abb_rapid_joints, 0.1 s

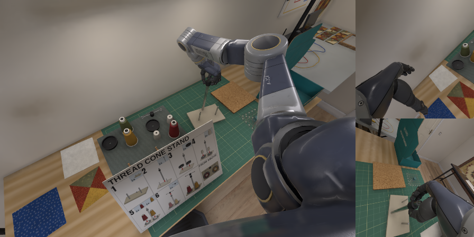R joints 28 90 -109 41 76 -102 131, 580 -397 234, 0 0 -100, -49 -87 0, 21, tips 13 26 125, 24 61 125, 6 63 125, -10 43 56, -22 42 51. L joints 80 69 -55 109 67 -92 14, 443 381 370, 0 0 -100, -100 0 0, 96, tips 15 12 123, 21 -106 124, 4 -106 125, -13 -107 122, -28 -104 102. Torso joints 747. Base. Head -23 54. Camera 102 -27 738, 53 -23 -81, -39 -92 0
T_ROB_R: MoveAbsJ [28.1,89.6,-108.8,41.1,76.2,-102.0,130.9], vmax, fine, tool0;
T_ROB_R: g_MoveTo 20.8;
T_ROB_R: Set_thumb [12.7,26.1,124.6];
T_ROB_R: Set_index [23.7,60.9,125.5];
T_ROB_R: Set_middle [5.7,62.9,124.7];
T_ROB_R: Set_ring [-10.0,42.5,56.1];
T_ROB_R: Set_little [-21.8,41.8,50.8];
T_ROB_L: MoveAbsJ [80.3,69.2,-55.4,109.0,67.4,-92.5,14.0], vmax, fine, tool0;
T_ROB_L: g_MoveTo 96.0;
T_ROB_L: Set_thumb [15.1,12.0,123.1];
T_ROB_L: Set_index [21.1,-105.7,124.2];
T_ROB_L: Set_middle [4.0,-106.2,125.3];
T_ROB_L: Set_ring [-12.5,-106.9,121.5];
T_ROB_L: Set_little [-28.1,-104.4,102.2];
Set_torso [747.3];
Set_base [0.0,0.0,0.0];
Set_head [-22.9,54.3];

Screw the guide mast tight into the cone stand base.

T_ROB_R: MoveAbsJ [32.4,91.1,-109.2,50.5,73.3,-97.4,125.1], vmax, fine, tool0;
T_ROB_R: g_MoveTo 25.9;
T_ROB_R: Set_thumb [13.7,23.2,124.6];
T_ROB_R: Set_index [23.7,64.9,125.5];
T_ROB_R: Set_middle [5.7,65.9,124.7];
T_ROB_R: Set_ring [-10.2,42.8,56.0];
T_ROB_R: Set_little [-21.4,41.8,50.7];
Set_base [-0.1,-0.1,0.0];
Set_head [-22.7,54.2];
